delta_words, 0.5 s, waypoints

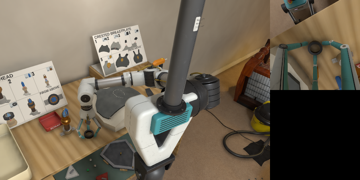R -199 988 875, 0 100 0, -96 0 27, 60, tips 0 -36 199, 32 18 200, -31 18 199. Camera 1800, 4 60 80, 100 -7 0

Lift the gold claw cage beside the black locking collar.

R left 4 up 55 cw 1 close 5t500503500i498500500m503498500
